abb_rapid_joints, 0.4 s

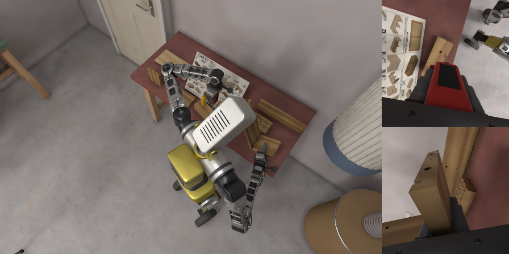R joints -7 29 -29 110 11 -5 -103, 451 -85 120, 83 55 -10, 14 -38 -92, 18. L joints 90 75 -67 132 106 -107 -12, 301 279 318, 0 0 -100, -95 -33 0, 42. Torso joints 475. Base. Camera -224 -326 1580, 22 37 -90, 84 -54 -2
T_ROB_R: MoveAbsJ [-6.5,28.8,-29.2,110.2,11.2,-5.0,-103.1], vmax, fine, tool0;
T_ROB_R: g_MoveTo 17.8;
T_ROB_L: MoveAbsJ [90.3,75.1,-66.8,131.8,106.3,-107.0,-11.7], vmax, fine, tool0;
T_ROB_L: g_MoveTo 41.8;
Set_torso [474.6];
Set_base [0.0,0.0,0.0];

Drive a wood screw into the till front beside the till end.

T_ROB_R: MoveAbsJ [-8.5,22.0,-32.1,104.9,21.7,6.7,-90.1], vmax, fine, tool0;
T_ROB_R: g_MoveTo 0.5;
T_ROB_L: MoveAbsJ [90.4,75.1,-66.7,131.9,106.4,-107.1,-11.6], vmax, fine, tool0;
T_ROB_L: g_MoveTo 31.9;
